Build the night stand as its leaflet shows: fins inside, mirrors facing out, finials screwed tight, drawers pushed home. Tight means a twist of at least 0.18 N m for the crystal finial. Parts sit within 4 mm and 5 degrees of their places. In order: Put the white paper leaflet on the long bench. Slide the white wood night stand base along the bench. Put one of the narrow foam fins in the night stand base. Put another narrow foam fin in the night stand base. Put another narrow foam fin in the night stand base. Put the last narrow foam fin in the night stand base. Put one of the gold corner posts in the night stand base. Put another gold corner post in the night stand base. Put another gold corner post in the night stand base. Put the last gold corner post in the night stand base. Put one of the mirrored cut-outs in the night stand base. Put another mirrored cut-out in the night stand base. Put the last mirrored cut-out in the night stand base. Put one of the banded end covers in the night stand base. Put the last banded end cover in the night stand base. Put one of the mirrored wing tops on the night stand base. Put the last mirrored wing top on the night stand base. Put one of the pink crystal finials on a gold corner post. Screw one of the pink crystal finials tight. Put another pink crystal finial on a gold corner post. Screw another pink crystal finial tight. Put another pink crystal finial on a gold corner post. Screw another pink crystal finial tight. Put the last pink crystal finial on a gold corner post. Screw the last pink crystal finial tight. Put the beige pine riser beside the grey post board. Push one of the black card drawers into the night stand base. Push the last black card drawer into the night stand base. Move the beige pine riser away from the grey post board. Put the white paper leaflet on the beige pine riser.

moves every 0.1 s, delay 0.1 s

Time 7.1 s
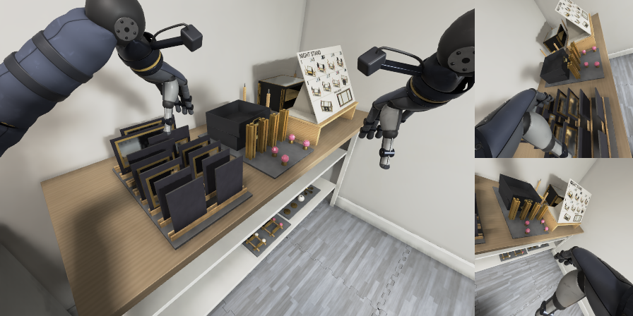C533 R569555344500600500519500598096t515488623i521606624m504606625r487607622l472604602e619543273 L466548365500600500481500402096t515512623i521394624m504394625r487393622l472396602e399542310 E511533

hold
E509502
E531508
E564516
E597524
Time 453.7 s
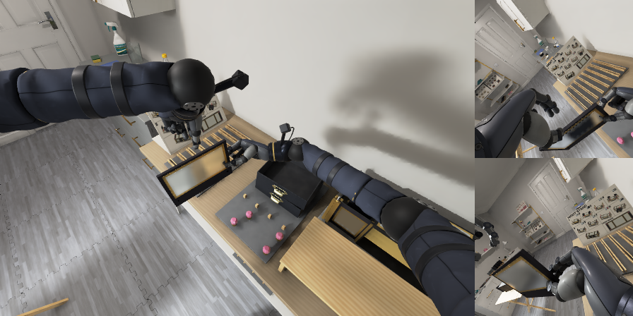C548 R473624359426526438436504577004t515536624i524554625m506554625r490543556l478542551e575599311 L455589345500600500564500423029t515475624i524432625m507431625r490460566l479461560e397541294 E491549

E420516
hold
hold
hold
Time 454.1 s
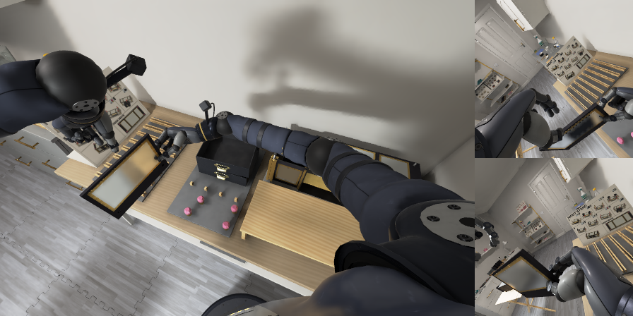C552 R440623349445526421418504558004t515536624i524554625m506554625r490543556l478542551e551598328 L427588330500600500582500442029t515475624i524432625m507431625r490460566l479461560e384540265 E475552

hold
hold
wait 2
B500500502
B500500510
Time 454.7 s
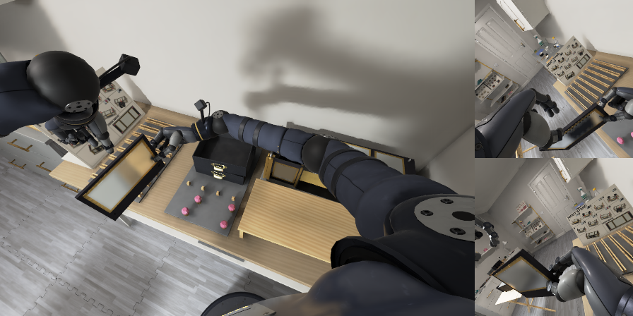C552 R439623348446526420418504557004t515536624i524554625m506554625r490543556l478542551e550598329 L426588329500600500582500443029t515475624i524432625m507431625r490460566l479461560e384540264 E475552

B500500521
B500500534
R497500498 L497500498 B500500545
B500500555
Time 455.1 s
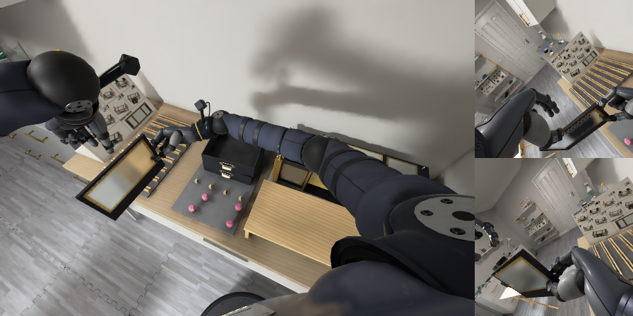C552 R439623348446526420418504557004t515536624i524554625m506554625r490543556l478542551e549598328 L425588329500600499582500443029t515475624i524432625m507431625r490460566l479461560e383540263 E475552

B500500563
B500500569
B500500574
R500499499 L500500499 B500500577
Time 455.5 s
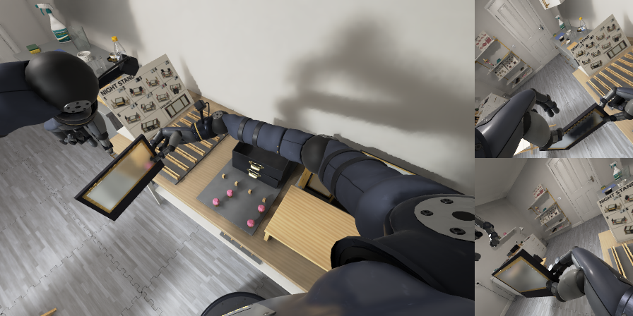C552 R439623348446526420418504556004t515536624i524554625m506554625r490543556l478542551e552598327 L425588329500600500582500443029t515475624i524432625m507431625r490460566l479461560e385540267 E475552

B500500579
B500500579
L500499499 B500500576
B500500572
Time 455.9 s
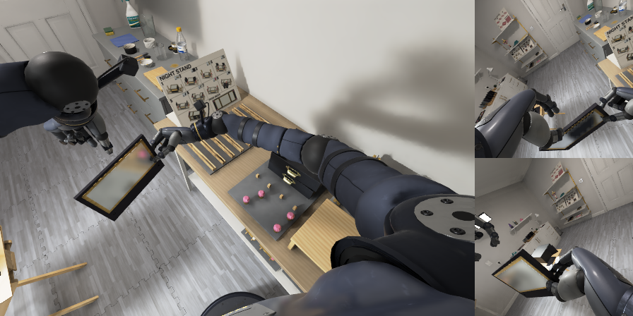C552 R439623347446526420418504556004t515536624i524554625m506554625r490543556l478542551e550598329 L425588329500600500582500443029t515475624i524432625m507431625r490460566l479461560e384540263 E475552

B500500565
B500500558
B500500548
R502500501 B500500538
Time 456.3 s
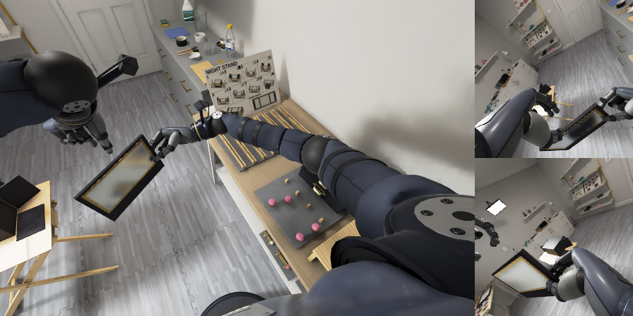C552 R439623347446526420418504556004t515536624i524554625m506554625r490543556l478542551e550598329 L425588329500600500582500443029t515475624i524432625m507431625r490460566l479461560e384540263 E475552

L502500501 B500500527
B500500515
R502500501 L503500501
hold
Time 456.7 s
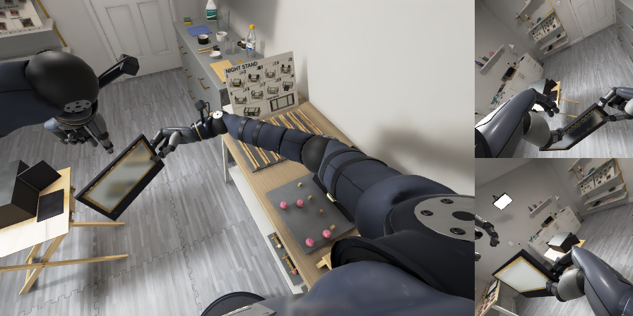C552 R439623348446527420418504556004t515536624i524554625m506554625r490543556l478542551e550598329 L426588329500600500582500443029t515475624i524432625m507431625r490460566l479461560e384540264 E475552

hold
hold
hold
hold
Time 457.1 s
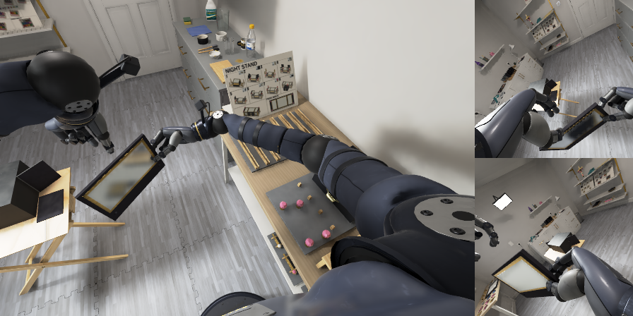C552 R439623348446526420418504557004t515536624i524554625m506554625r490543556l478542551e549598329 L426588329500600500582500443029t515475624i524432625m507431625r490460566l479461560e384540264 E475552

hold
hold
R509499497499498499500
R518499494498495498500
